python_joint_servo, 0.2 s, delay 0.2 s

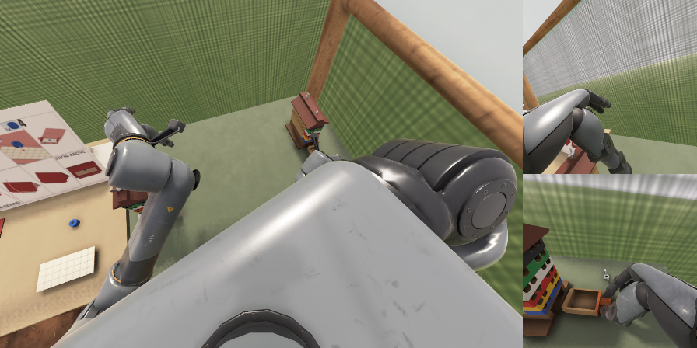R joints -49 13 -10 130 -31 -81 141, 244 -420 29, 46 -13 -88, -52 -84 -15, 2, tips 18 34 124, 25 59 125, 6 45 64, -14 43 57. L joints 16 21 -49 131 -30 -88 79, 507 40 282, 52 -22 -82, -82 -38 -42, 96, tips 17 13 122, 29 -106 123, 6 -107 125, -18 -107 121. Torso joints 710. Base. Camera 100 -34 642, 35 -24 -91, -57 -83 0
right.servo_j([-0.854, 0.228, -0.172, 2.275, -0.547, -1.415, 2.467])
right.gripper.move(0.002)
right.move_thumb(0.018, 0.034, 0.124)
right.move_index(0.025, 0.059, 0.125)
right.move_middle(0.006, 0.045, 0.064)
right.move_ring(-0.014, 0.043, 0.057)
left.servo_j([0.279, 0.367, -0.853, 2.286, -0.526, -1.541, 1.387])
left.gripper.move(0.096)
left.move_thumb(0.017, 0.013, 0.122)
left.move_index(0.029, -0.106, 0.123)
left.move_middle(0.006, -0.107, 0.125)
left.move_ring(-0.018, -0.107, 0.121)
torso.move(0.710)
base.move(0.000, 0.000, 0.000)

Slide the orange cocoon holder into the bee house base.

right.servo_j([-0.865, 0.251, -0.178, 2.250, -0.586, -1.341, 2.484])
right.gripper.move(0.000)
right.move_thumb(0.019, 0.041, 0.122)
right.move_index(0.024, 0.052, 0.123)
right.move_middle(0.006, 0.045, 0.065)
